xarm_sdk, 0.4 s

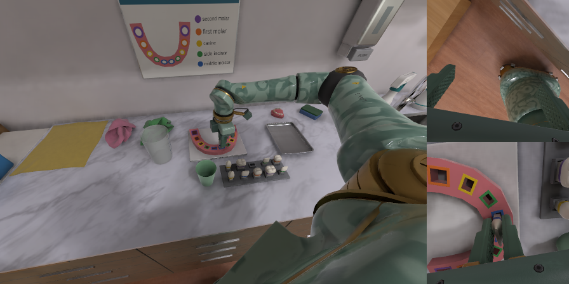R 485 -350 60, 1 -1 -100, -93 36 -1, 12. L 406 335 56, 0 0 -100, 0 -100 0, 110. Base. Head -38 45. Camera 158 -50 508, 56 -43 -71, -61 -79 0
right.set_servo_cartesian([485.1, -350.3, 60.1, -179.5, -0.5, -111.4])
right.set_gripper_position(96)
left.set_servo_cartesian([406.2, 335.5, 56.1, 180.0, 0.0, 0.1])
left.set_gripper_position(850)
base.move(0.0, 0.0, 0.0)
head.move(-37.9, 45.1)

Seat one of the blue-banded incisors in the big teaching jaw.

right.set_servo_cartesian([485.4, -348.6, 57.4, -179.4, 0.1, -110.9])
right.set_gripper_position(0)
left.set_servo_cartesian([406.5, 335.7, 55.8, 180.0, 0.0, 0.1])
head.move(-37.8, 45.1)
